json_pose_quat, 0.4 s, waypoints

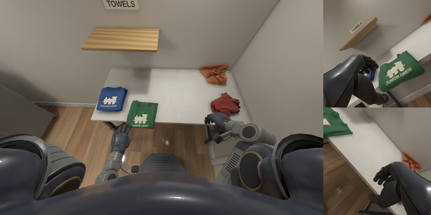R 294 -252 152, 0 0 -100, 97 25 0, 30, tips 15 24 124, 21 70 126, 4 69 125, -13 70 121, -28 72 109. L 275 185 85, 60 -5 -80, -80 6 -60, 71, tips 15 -5 125, 21 -91 126, 4 -90 125, -13 -91 122, -27 -92 108. Base. Head 0 60. Camera 97 2 695, 50 0 -87, 0 -100 0
{"right": {"position": [0.294, -0.252, 0.152], "rotation": [0.001, -0.613, -0.790, -0.001], "gripper": 0.030, "thumb": [0.015, 0.024, 0.124], "index": [0.021, 0.070, 0.126], "middle": [0.004, 0.069, 0.125], "ring": [-0.013, 0.070, 0.121], "little": [-0.028, 0.072, 0.109]}, "left": {"position": [0.275, 0.185, 0.085], "rotation": [0.216, -0.645, 0.695, -0.233], "gripper": 0.071, "thumb": [0.015, -0.005, 0.125], "index": [0.021, -0.091, 0.126], "middle": [0.004, -0.090, 0.125], "ring": [-0.013, -0.091, 0.122], "little": [-0.027, -0.092, 0.108]}, "base": [0.000, 0.000, 0.000], "head": [-0.001, 1.046]}

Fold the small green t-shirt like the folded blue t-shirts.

{"right": {"position": [0.294, -0.253, 0.152], "rotation": [0.001, -0.613, -0.790, -0.002], "gripper": 0.031, "thumb": [0.015, 0.024, 0.125], "ring": [-0.013, 0.070, 0.122], "little": [-0.027, 0.072, 0.109]}, "left": {"position": [0.290, 0.147, 0.022], "rotation": [0.340, -0.591, 0.634, -0.364], "gripper": 0.070, "thumb": [0.014, -0.004, 0.124], "index": [0.021, -0.090, 0.125], "ring": [-0.013, -0.090, 0.122], "little": [-0.027, -0.091, 0.109]}, "head": [-0.003, 1.044]}
